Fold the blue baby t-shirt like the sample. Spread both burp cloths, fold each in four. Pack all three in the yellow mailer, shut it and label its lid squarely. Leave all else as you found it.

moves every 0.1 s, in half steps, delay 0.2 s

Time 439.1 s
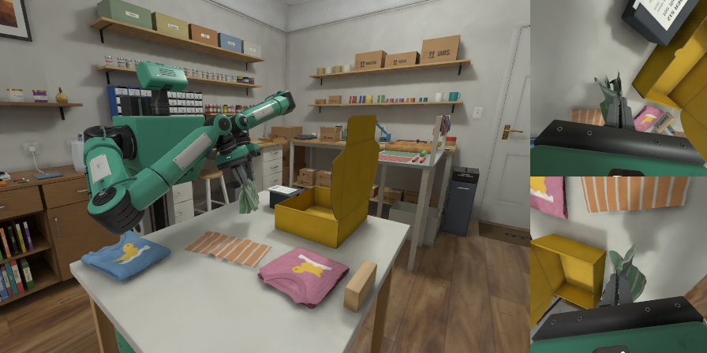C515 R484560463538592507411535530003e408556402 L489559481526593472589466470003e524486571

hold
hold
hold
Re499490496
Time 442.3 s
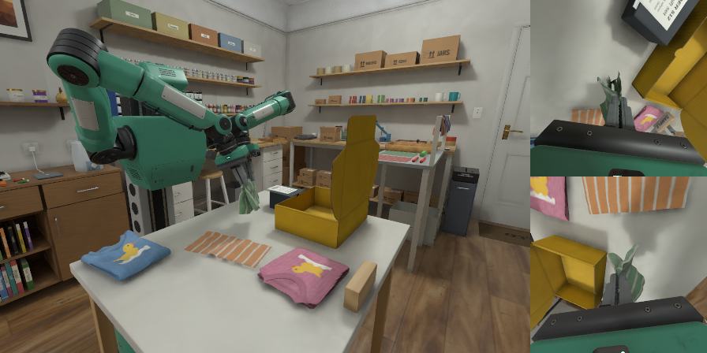C515 R484560463538592507411534530003e395468411 L489559481526593472589466470003e524486571

hold
hold
hold
hold
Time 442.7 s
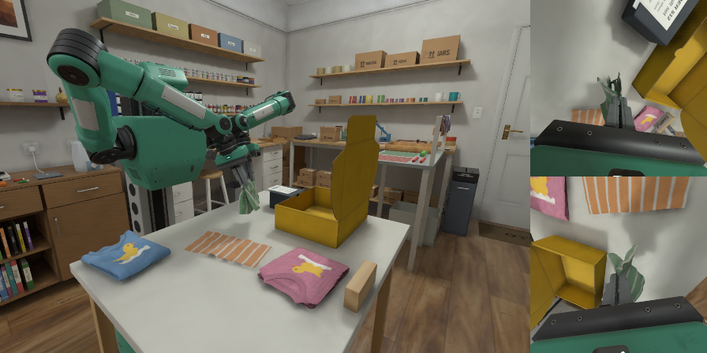C515 R484560463538592507411534530003e395468411 L489559481526593472589466470003e524486571

R514504507501492504500 L508502506500490503500
R530510511502482509500 L520508511501480507500
R544514514502476511500 L530512516501476510500
R551514516501476510500 L534514518501476510500
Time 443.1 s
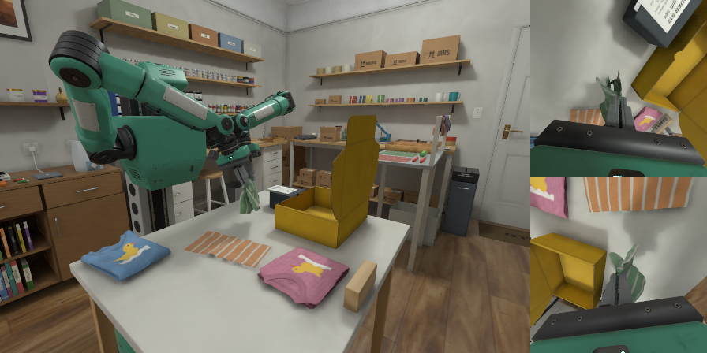C515 R486561464536593509409533526003e396469410 L490560481526593474591467474003e524487572

R553516518501476510500 L533514519501476510500
R548520519501476510500 L531516518501476510500
R536524514501476510500 L525520513502476509500
R523528509501478507500 L514524509502478509500
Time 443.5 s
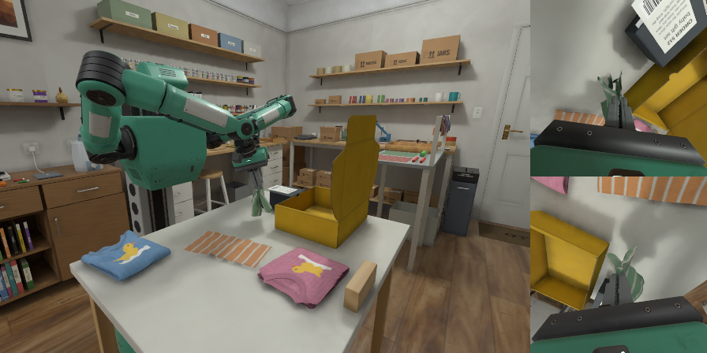C515 R497565467526595516404524510003e407479411 L498563485522595478596475490003e526490577

R503534503501486504500 L497534505501486504500e505514490
R486544499 L483542502e504514480
R472542498499500496500 L470542499499500496500e502512469
R466538498499502490500 L465538499501500492500
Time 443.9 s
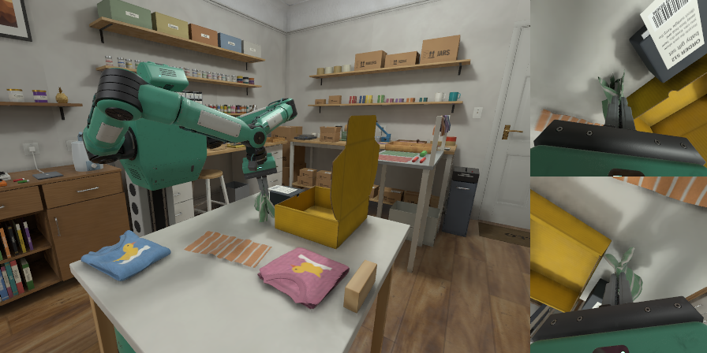C515 R501572468519596519402519497003e415488412 L500570486520596482598480503003e527494578

R460532497501500489500 L459532499501500489500
R458532497501500489500 L456530498501500489500
R455534497501500489500 L455532500501500489500
R455534497501500489500 L456534501501500489500
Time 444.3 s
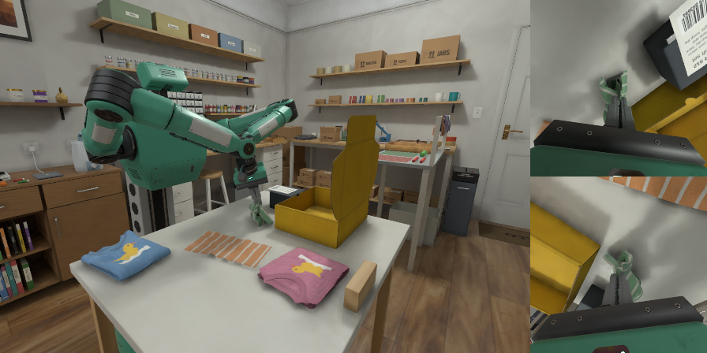C515 R494580468525595519403526498003e412489409 L493578486526595482596474503003e527495570

R456532498499500487500 L456534501499500487500
R456532498498500489500 L456532501499500487500
R457528500499500490500 L457528500499500490500
R460526500501500492500e483522478 L460524500501500492500
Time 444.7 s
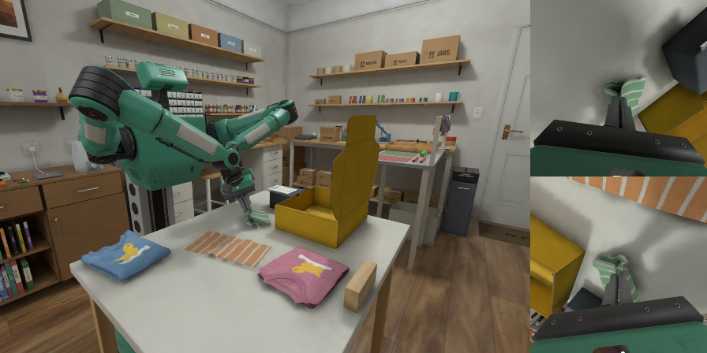C515 R485587468533592519406534498003e407488405 L484586486535592482594465503003e525497557

R463524500500500494500e478542466 L462522502502500493500
R465524499500500494500e474554461 L466520500502500493500
R472518498499500493500e475552466 L472516501500500494500
R477512498499500493500e476540473 L477512501499500493500
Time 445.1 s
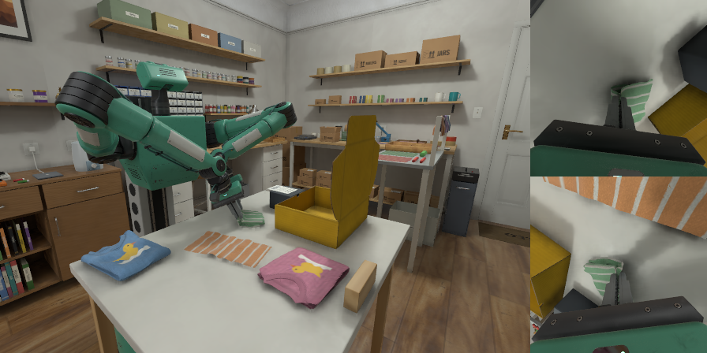C515 R478592468538590520408539498003e403491401 L477590486540590482592460503003e522500544

R487506501e487524485 L486504502
Re496508495 L494500502
R500498503499500498500
hold
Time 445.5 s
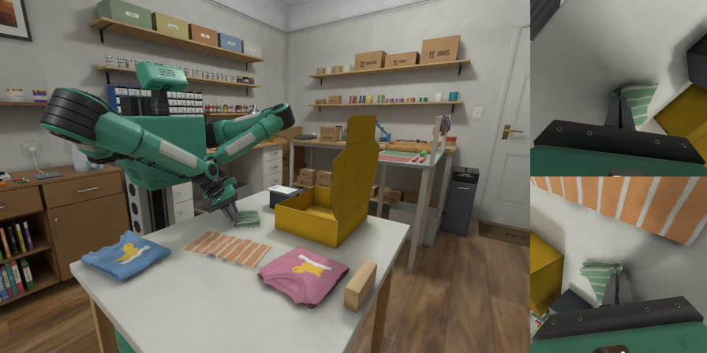C515 R473595467542589520410543498003e398500395 L472593485544588482590456503003e519502536

hold
R500500500500500500510 L498498501500500500510
R500500500500500500508 L498498501500500500508
hold
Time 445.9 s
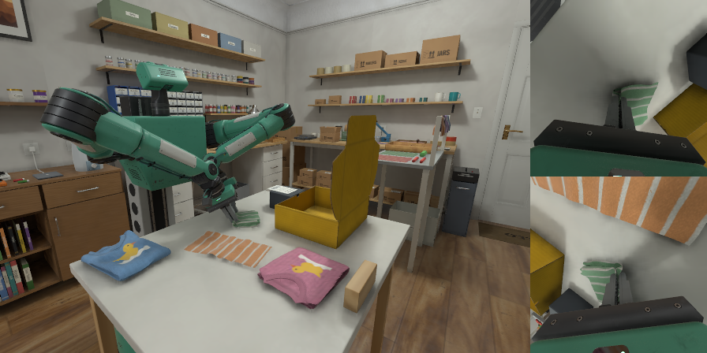C515 R473595467542588519410543498003e398500395 L472593485543588482590457503003e519502536

hold
R497498503500500500511 L498498501500500500511
hold
hold
